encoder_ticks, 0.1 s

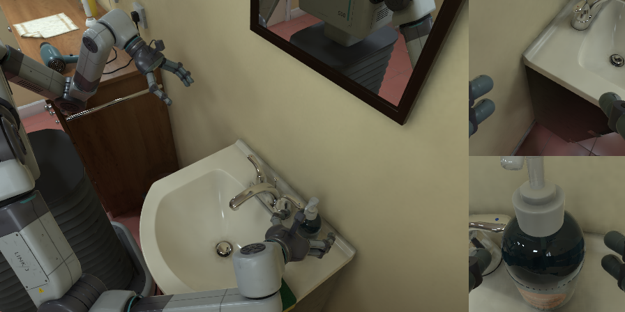R joints 3 35 40 88 -103 66 -144, 561 -596 71, 83 23 -50, 26 -96 0, 97, tips 0 -58 146, 12 57 147, -12 56 147. L joints 40 6 -42 127 34 -93 97, 507 -85 187, 38 -64 -67, -86 -50 0, 91, tips 0 55 146, 12 -54 147, -12 -54 147. Torso joints 239. Camera 192 -834 735, 39 57 -72, 82 -57 0
2079,2445,2502,3045,876,2800,409,97,0,-58,146,12,57,147,-12,56,147,2499,2115,1565,3498,2430,988,3150,91,0,55,146,12,-54,147,-12,-54,147,239

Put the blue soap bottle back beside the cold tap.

2047,2450,2539,3075,894,2820,417,98,0,-58,146,12,57,147,-12,57,147,2499,2115,1565,3499,2429,987,3150,92,0,55,146,12,-54,147,-12,-54,147,239
